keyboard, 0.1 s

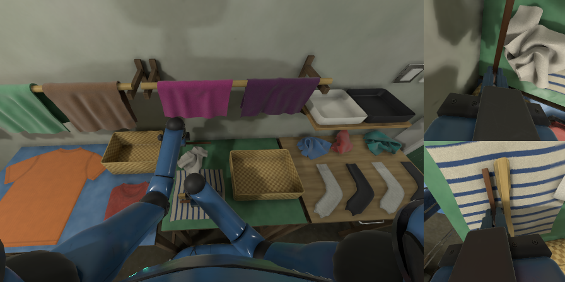R -62 758 253, -1 100 8, -5 -8 100, 10. L -157 705 546, -2 95 32, 4 32 -95, 10. Base. Head -3 52. Camera 1565, 0 78 62, 100 0 0

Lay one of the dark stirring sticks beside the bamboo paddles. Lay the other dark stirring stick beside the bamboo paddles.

R> f1 i1 x10 L> x10
